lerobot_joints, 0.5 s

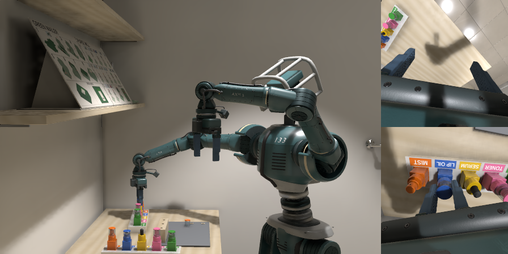R joints 94 73 -122 50 -71 70 162, 402 -665 957, -1 -1 -100, 15 99 -1, 27. L joints 132 23 -113 76 127 -96 47, 488 130 1289, 0 0 -100, 0 100 0, 110. Torso joints 491. Base. Camera 1217 1366 1485, -48 -88 -7, -88 48 0
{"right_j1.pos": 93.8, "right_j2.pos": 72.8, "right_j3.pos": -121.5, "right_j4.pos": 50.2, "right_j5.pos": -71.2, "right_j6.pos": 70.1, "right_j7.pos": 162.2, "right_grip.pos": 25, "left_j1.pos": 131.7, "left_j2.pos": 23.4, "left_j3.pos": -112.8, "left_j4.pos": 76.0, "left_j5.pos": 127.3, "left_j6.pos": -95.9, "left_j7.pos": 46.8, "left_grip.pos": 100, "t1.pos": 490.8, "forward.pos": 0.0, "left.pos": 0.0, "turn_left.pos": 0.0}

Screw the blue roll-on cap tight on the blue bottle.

{"right_j1.pos": 93.8, "right_j2.pos": 72.8, "right_j3.pos": -121.5, "right_j4.pos": 50.2, "right_j5.pos": -71.2, "right_j6.pos": 70.1, "right_j7.pos": 162.2, "right_grip.pos": 38, "left_j1.pos": 131.7, "left_j2.pos": 23.4, "left_j3.pos": -112.8, "left_j4.pos": 76.0, "left_j5.pos": 127.3, "left_j6.pos": -95.9, "left_j7.pos": 46.8, "left_grip.pos": 100, "t1.pos": 490.8, "forward.pos": -0.1, "left.pos": 0.1, "turn_left.pos": 0.0}
